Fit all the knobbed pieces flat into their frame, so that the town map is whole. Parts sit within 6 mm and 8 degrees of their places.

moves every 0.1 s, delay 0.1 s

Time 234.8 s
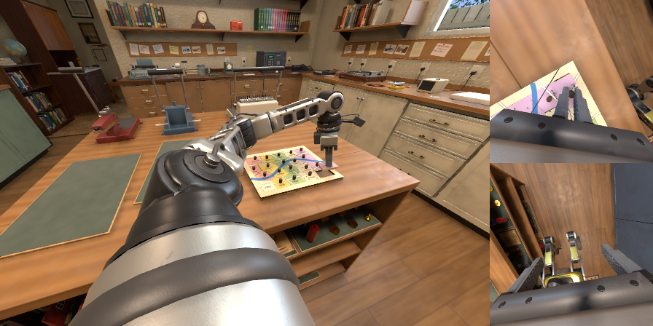C535 R575520212500600500530500405110e561481143 L576585370524597489460500408010e496548354 E572535

hold
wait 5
L500502500
L500504501500499500500
L500507501
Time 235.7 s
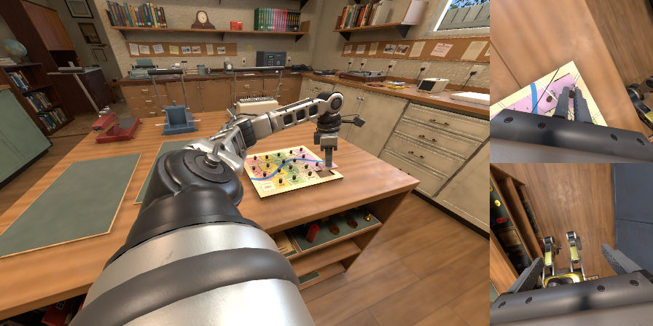C535 R575520212500600500530500405110e561481143 L576585370524597489460500408010e496548354 E572535

L500509501
L500510500
L500510500
L500509500
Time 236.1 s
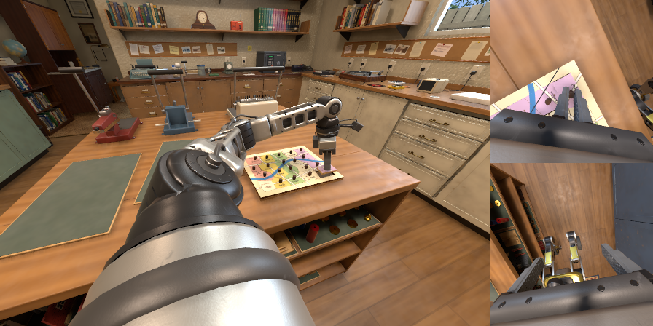C535 R575520212500600500530500405110e561481143 L576589370524597489461500408010e495549354 E572535

L501508500
L501507500
L500506500
L500504500
